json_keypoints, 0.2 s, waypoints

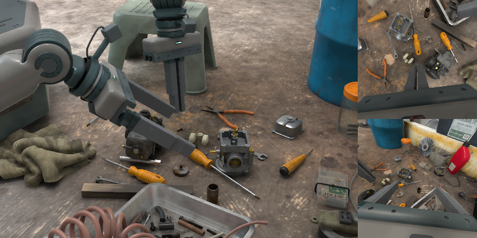R 703 21 167, 56 56 -62, 71 -71 0, 128. L 592 215 92, 16 -11 -98, -40 -92 4, 5. Camera 1064 -588 590, -44 75 -50, 86 51 1
{"right": {"points": [635.8, -46.4, 240.8, 650.3, 72.9, 166.9, 755.1, -31.7, 167.0]}, "left": {"points": [572.5, 228.1, 209.7, 587.0, 203.0, 92.6, 597.0, 226.1, 91.6]}}

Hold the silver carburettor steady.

{"right": {"points": [635.2, -46.1, 239.2, 651.1, 73.5, 166.2, 755.0, -31.9, 166.1]}, "left": {"points": [559.2, 255.6, 242.4, 602.6, 206.4, 141.4, 611.6, 224.0, 138.6]}}
